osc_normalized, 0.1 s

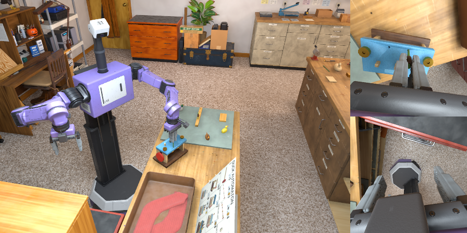R 418 -481 333, 0 0 -100, -57 -82 0, 94. L 607 32 177, 2 -1 -100, -3 -100 1, 11. Base. Camera 1397 -844 1130, -55 62 -56, 75 66 -1

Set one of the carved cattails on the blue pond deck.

[0.000, 0.000, 0.000, 0.000, 0.000, 0.000, -1.00, 0.000, -0.001, -0.010, 0.000, 0.000, 0.000, 1.00, 0.000, 0.000, 0.000]
